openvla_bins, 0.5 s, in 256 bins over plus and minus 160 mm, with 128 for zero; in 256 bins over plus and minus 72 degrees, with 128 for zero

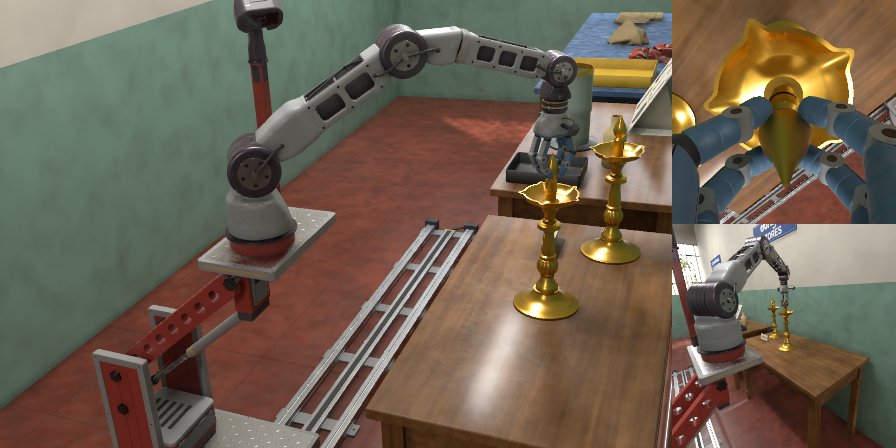R 533 -135 1958, 6 91 41, -92 21 -32, 17, tips 20 -15 146, 18 18 147, -18 14 146, -18 -14 145. Base. Camera 1844, -7 -91 -41

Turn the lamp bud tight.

128 128 128 125 71 102 71 128 119 129 128 136 128 128 138 129 128 119 130 128 128 128
